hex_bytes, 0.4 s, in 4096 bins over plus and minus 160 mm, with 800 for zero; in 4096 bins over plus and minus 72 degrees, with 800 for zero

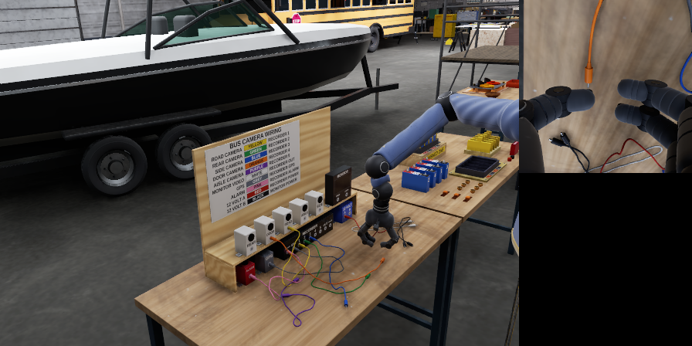R 438 933 1594, 1 99 17, -88 -7 47, 22, tips 0 -23 159, 15 22 160, -15 22 160. Base. Camera 1012, -2 35 94, 100 5 0

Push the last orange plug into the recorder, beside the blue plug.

7757318A8811804855D9E800800800800800800800800800800800802
